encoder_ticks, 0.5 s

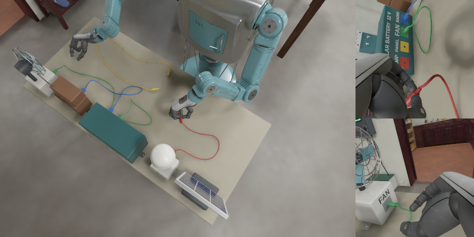R joints 32 59 -27 115 2 -85 143, 582 -455 866, 79 0 -62, 0 -100 0, 12, tips 15 28 124, 15 67 126, 7 44 74. L joints 41 12 -26 118 16 -94 -25, 551 131 847, 34 31 -89, -64 77 2, 0, tips 16 -36 106, 18 -58 108, 7 -45 63. Torso joints 203. Base. Camera 859 312 1841, -29 -18 -94, -57 82 1
2413,2716,1737,3357,2068,1085,3670,12,15,28,124,15,67,126,7,44,74,2512,2189,1755,3395,2230,979,1766,0,16,-36,106,18,-58,108,7,-45,63,203,0,0,2048

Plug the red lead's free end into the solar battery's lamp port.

2412,2717,1737,3356,2067,1086,3671,12,14,28,125,15,67,126,7,44,74,2721,2170,1601,2970,2575,1270,1455,0,19,-47,100,21,-46,101,7,-45,63,204,0,0,2048
